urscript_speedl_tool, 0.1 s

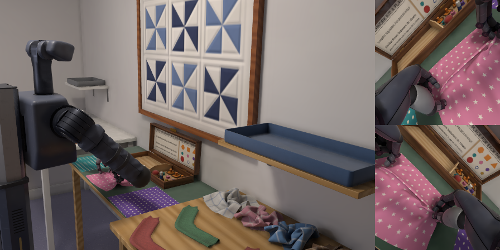R -338 673 1657, -1 100 -1, 73 2 68, 0, tips 18 52 123, 24 66 125, 6 56 126, -10 43 56, -22 42 51. L -434 686 1819, 0 100 0, -92 0 -39, 16, tips 15 -25 125, 15 -68 125, 6 -43 74, -10 -40 66, -21 -39 60. Base. Camera 705, 0 23 97, 100 -1 0

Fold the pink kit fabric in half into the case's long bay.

speedl(in_tool([0.000, 0.000, 0.000, 0.00, 0.00, 0.00]), a=5) # right
rq_move(255) # right
set_thumb([0.000, 0.000, 0.000]) # right
set_index([0.000, 0.000, 0.000]) # right
set_middle([0.000, 0.000, 0.000]) # right
set_ring([0.000, 0.000, 0.000]) # right
set_little([0.000, 0.000, 0.000]) # right
speedl(in_tool([0.000, 0.000, 0.000, 0.00, 0.00, 0.00]), a=5) # left
rq_move(214) # left
set_thumb([0.000, 0.000, 0.000]) # left
set_index([0.000, 0.000, 0.000]) # left
set_middle([0.000, 0.000, 0.000]) # left
set_ring([0.000, 0.000, 0.000]) # left
set_little([0.000, 0.000, 0.000]) # left
set_base([0.000, 0.000, 0.00])
